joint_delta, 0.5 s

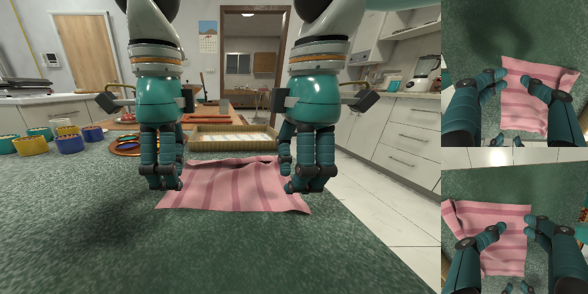R joints 103 60 -78 126 86 -83 -91, 395 -115 48, 1 -1 -100, -100 0 -1, 28, tips 0 -22 145, 12 23 146, -12 23 146. L joints 132 52 -111 121 -82 57 90, 400 76 46, 0 -1 -100, 100 0 0, 20, tips 0 18 143, 12 -19 145, -12 -19 145. Torso joints 397. Base. Head 0 22. Camera 190 0 181, 93 0 -38, 0 -100 0

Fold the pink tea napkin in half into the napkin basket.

R491497494509485505510502t500498501i500500501m500500501 L489500493499485493502509t500506502i500497501m500497501 E501499
